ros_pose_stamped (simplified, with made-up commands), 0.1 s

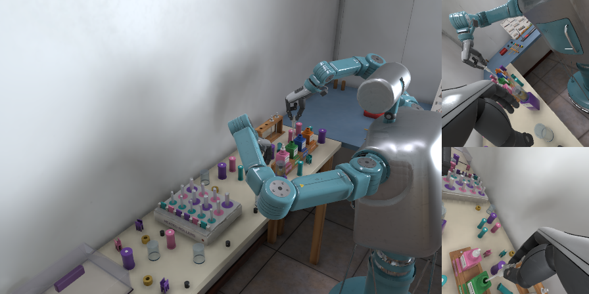R 517 -96 1033, 0 0 -100, 89 46 0, 1, tips 15 35 124, 16 56 126, 6 45 63. L 458 250 998, 0 0 -100, 0 100 0, 52, tips 15 -14 125, 21 -81 126, 4 -80 126. Base. Camera -172 1290 1784, 53 -68 -50, -80 -60 -2
right_pose: {position: {x: 0.5173, y: -0.0962, z: 1.0327}, orientation: {x: -0.521, y: -0.854, z: -0.001, w: 0.001}}
right_gripper: {position: 0.0007}
right_thumb: {thumb_x: 0.0153, thumb_y: 0.0346, thumb_z: 0.1244}
right_index: {index_x: 0.0160, index_y: 0.0559, index_z: 0.1257}
right_middle: {middle_x: 0.0063, middle_y: 0.0447, middle_z: 0.0631}
left_pose: {position: {x: 0.4580, y: 0.2499, z: 0.9981}, orientation: {x: 0.002, y: -1.000, z: 0.001, w: 0.001}}
left_gripper: {position: 0.0518}
left_thumb: {thumb_x: 0.0152, thumb_y: -0.0136, thumb_z: 0.1247}
left_index: {index_x: 0.0210, index_y: -0.0806, index_z: 0.1257}
left_middle: {middle_x: 0.0039, middle_y: -0.0801, middle_z: 0.1257}
base: {forward: 0.0000, left: 0.0000, turn_left: 0.000}

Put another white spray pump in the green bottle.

right_pose: {position: {x: 0.5204, y: -0.0959, z: 1.0277}, orientation: {x: -0.521, y: -0.854, z: -0.008, w: 0.000}}
right_gripper: {position: 0.0000}
right_thumb: {thumb_x: 0.0168, thumb_y: 0.0488, thumb_z: 0.1193}
right_index: {index_x: 0.0187, index_y: 0.0419, index_z: 0.1208}
right_middle: {middle_x: 0.0062, middle_y: 0.0448, middle_z: 0.0631}
left_pose: {position: {x: 0.4580, y: 0.2500, z: 0.9980}, orientation: {x: 0.002, y: -1.000, z: 0.001, w: 0.001}}
left_gripper: {position: 0.0519}
left_thumb: {thumb_x: 0.0153, thumb_y: -0.0131, thumb_z: 0.1247}
left_index: {index_x: 0.0209, index_y: -0.0808, index_z: 0.1258}
left_middle: {middle_x: 0.0039, middle_y: -0.0802, middle_z: 0.1256}
base: {forward: 0.0000, left: 0.0002, turn_left: 0.000}
